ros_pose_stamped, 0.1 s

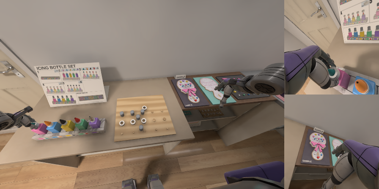R 332 -450 1062, 0 0 -100, 88 -48 0, 96, tips 15 -12 123, 21 106 124, 4 106 125, -13 107 122. L 386 535 939, -1 0 -100, -68 -73 1, 27, tips 15 -24 124, 24 -65 126, 6 -65 125, -10 -41 57. Base. Camera 83 -12 1430, 65 -10 -75, -15 -99 0
right_pose: {position: {x: 0.3320, y: -0.4497, z: 1.0618}, orientation: {x: -0.861, y: -0.509, z: 0.000, w: 0.002}}
right_gripper: {position: 0.0960}
right_thumb: {thumb_x: 0.0150, thumb_y: -0.0121, thumb_z: 0.1231}
right_index: {index_x: 0.0211, index_y: 0.1057, index_z: 0.1242}
right_middle: {middle_x: 0.0040, middle_y: 0.1063, middle_z: 0.1253}
right_ring: {ring_x: -0.0125, ring_y: 0.1067, ring_z: 0.1216}
left_pose: {position: {x: 0.3863, y: 0.5354, z: 0.9390}, orientation: {x: 0.930, y: -0.367, z: -0.003, w: 0.001}}
left_gripper: {position: 0.0266}
left_thumb: {thumb_x: 0.0153, thumb_y: -0.0236, thumb_z: 0.1244}
left_index: {index_x: 0.0243, index_y: -0.0654, index_z: 0.1258}
left_middle: {middle_x: 0.0065, middle_y: -0.0650, middle_z: 0.1253}
left_ring: {ring_x: -0.0100, ring_y: -0.0415, ring_z: 0.0572}
base: {forward: 0.0000, left: 0.0000, turn_left: 0.000}

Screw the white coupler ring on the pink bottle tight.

right_pose: {position: {x: 0.3322, y: -0.4498, z: 1.0619}, orientation: {x: -0.861, y: -0.509, z: 0.000, w: 0.002}}
right_thumb: {thumb_x: 0.0149, thumb_y: -0.0120, thumb_z: 0.1231}
left_pose: {position: {x: 0.3852, y: 0.5355, z: 0.9391}, orientation: {x: 0.853, y: -0.523, z: 0.001, w: 0.000}}
left_gripper: {position: 0.0116}
left_thumb: {thumb_x: 0.0163, thumb_y: -0.0389, thumb_z: 0.1206}
left_index: {index_x: 0.0222, index_y: -0.0552, index_z: 0.1230}
left_middle: {middle_x: 0.0063, middle_y: -0.0589, middle_z: 0.1231}
left_ring: {ring_x: -0.0100, ring_y: -0.0422, ring_z: 0.0561}
